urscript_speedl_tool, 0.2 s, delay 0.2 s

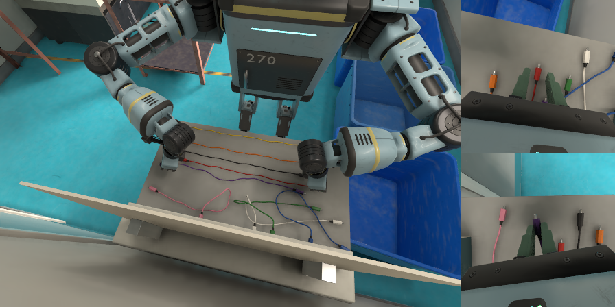R -264 704 304, -47 88 0, 0 0 100, 13. L 297 709 221, 45 88 -11, -25 1 -97, 30. Base. Camera 765, -3 90 44, 100 3 0

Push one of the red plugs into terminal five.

speedl(in_tool([-0.089, -0.102, -0.071, 0.33, 0.01, -0.64]), a=5) # right
rq_move(255) # right
speedl(in_tool([0.000, 0.000, 0.000, 0.00, 0.00, 0.00]), a=5) # left
rq_move(186) # left
set_base([0.000, 0.000, 0.00])
